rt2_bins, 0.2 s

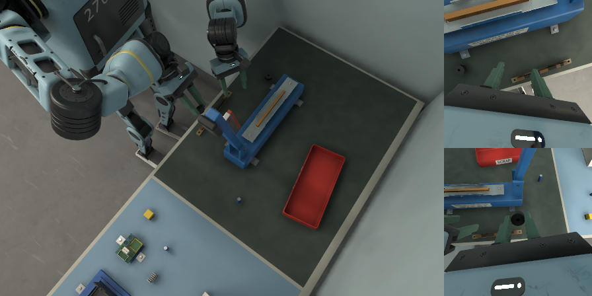R 428 -98 176, 69 -12 -71, 2 -98 18, 26. L 461 57 94, 31 -20 -93, -54 -84 0, 56. Base. Camera 773 -463 1055, -23 31 -92, 85 52 -4

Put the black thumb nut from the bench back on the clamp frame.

0 128 128 128 128 128 128 255 134 146 127 132 136 155 126 128 128 128
